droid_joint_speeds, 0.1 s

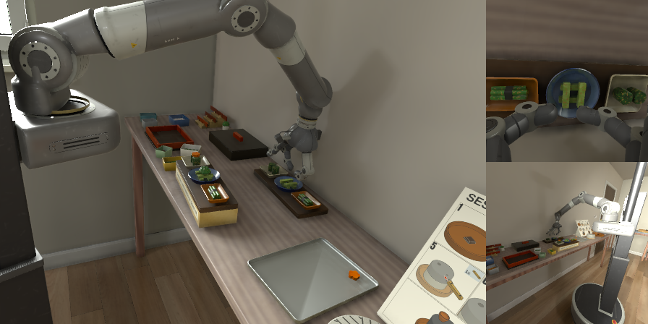R joints 37 66 32 73 -44 57 -87, 711 -172 84, 5 13 -99, 35 93 14, 23, tips 0 -24 158, 30 118 163, 0 22 160, -30 124 157. Torso joints 913. Base. Camera -198 -781 580, 67 62 -40, 70 -70 9

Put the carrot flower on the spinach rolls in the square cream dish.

[0.28, -0.14, -0.02, 0.12, 0.04, 0.12, -0.21, 0.80, 0.000, 0.000, 0.000, 0.000, 0.000, 0.000, 0.000, 0.000, 0.000, 0.000, 0.000, 0.000, 0.000, 0.000, 0.000, 0.00]
